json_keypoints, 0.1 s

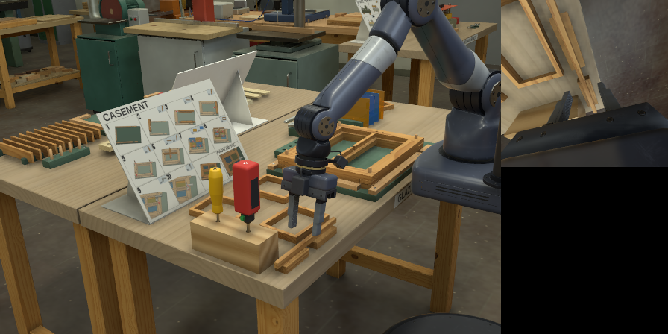R 244 546 69, 0 20 -98, -100 4 0, 51. Base. Camera -321 1456 642, 57 -73 -38, -80 -60 -4
{"arm": {"points": [243.9, 521.6, 186.3, 280.0, 544.4, 68.6, 208.8, 547.2, 68.9]}, "base": [0.0, 0.0, 0.000]}

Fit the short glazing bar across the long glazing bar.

{"arm": {"points": [242.7, 526.0, 182.4, 278.6, 550.7, 65.1, 207.3, 551.5, 65.1]}, "base": [0.0, 0.1, 0.000]}
